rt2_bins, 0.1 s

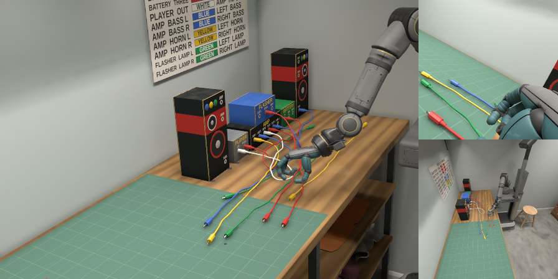R 377 484 69, 9 49 -87, 94 25 24, 11, tips 15 23 91, 14 56 91, 5 36 62. Base. Camera -145 1584 664, 54 -77 -35, -83 -55 -7

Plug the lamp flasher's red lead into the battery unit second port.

0 123 137 122 130 138 121 223 128 128 128 128 128 128 128 128 128 128 128 128
